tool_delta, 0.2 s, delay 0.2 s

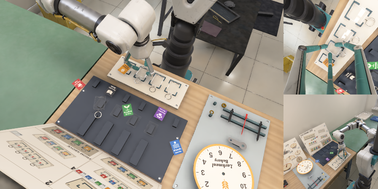R 32 614 473, 11 97 20, -45 23 -86, 32, tips 0 -19 198, 22 10 199, -22 9 199. Camera 644, 3 87 50, 100 -4 0

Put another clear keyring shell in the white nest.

R500499506508500500485t500500500i492498498m508499498
